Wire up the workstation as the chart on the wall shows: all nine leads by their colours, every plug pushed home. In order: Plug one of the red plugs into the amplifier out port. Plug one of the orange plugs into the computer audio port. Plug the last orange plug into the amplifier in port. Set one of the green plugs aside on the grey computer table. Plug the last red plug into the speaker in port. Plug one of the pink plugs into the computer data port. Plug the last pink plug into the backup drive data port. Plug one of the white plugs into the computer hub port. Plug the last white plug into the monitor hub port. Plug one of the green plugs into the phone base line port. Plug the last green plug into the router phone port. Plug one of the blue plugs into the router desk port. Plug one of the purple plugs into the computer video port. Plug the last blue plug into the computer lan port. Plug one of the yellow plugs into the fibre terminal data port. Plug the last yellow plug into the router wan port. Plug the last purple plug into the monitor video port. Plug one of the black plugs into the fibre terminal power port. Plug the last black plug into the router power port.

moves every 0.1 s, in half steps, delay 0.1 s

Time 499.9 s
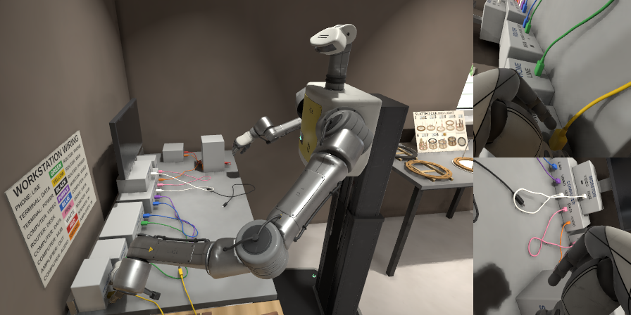C525 R508660605473585546414500448019t515526634i516576635m507547580r489544571e624602621 L411686395445583493514501401017t515472634i516426636m507452577r489456570e520609362

L524454502500510500500m500500502r500500501
L536446507500520500500e515468465
L551460516500534500500m500501501
L562480525500546498500m500501501
L562492529500552498500
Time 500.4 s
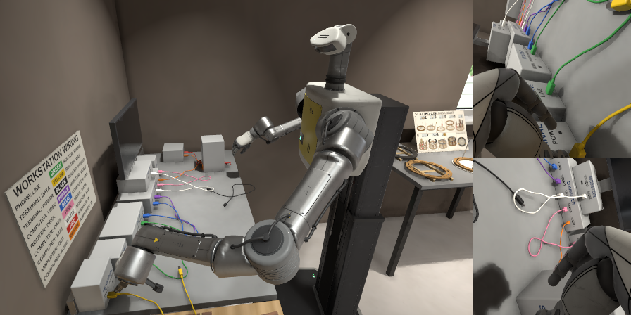C525 R508659605473585546414500448019t515526634i516576635m507547580r489544571e624602621 L418676397444583501499500400016t515472634i516426636m507453579r489457571e524604355

L556496527502554500500
L554498525502554498500
L552498525500552498500
L552498525500554498500
L552500525500554498500e474494518
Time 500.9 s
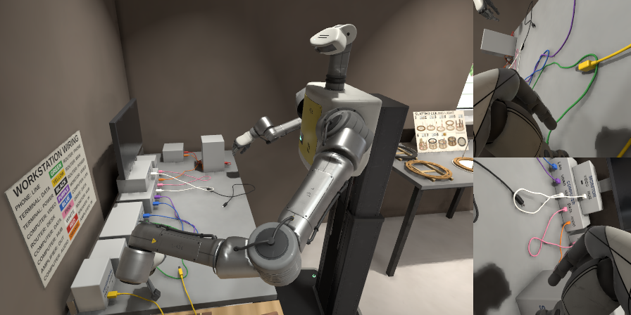C525 R508660605473585546414500448019t515526634i516576635m507547580r489544571e624602621 L434675405451583526453500412016t515472634i516426636m507453580r489457571e525605355

L552500527500554498500
L554500529498552498500
L554502529500548498500
L552504527500544498500
L544510524500536500500
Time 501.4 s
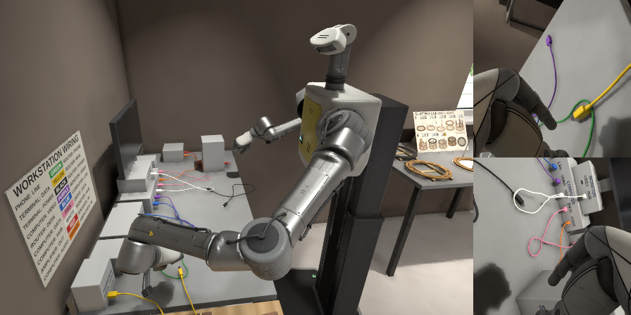C525 R508660605473585546414500449019t515526634i516576635m507547580r489544571e624602621 L449675413469584545417500444016t515472634i516426636m507453580r489457571e521605358

L534514519500528500500
L519510510
L506502503
hold
L502498500
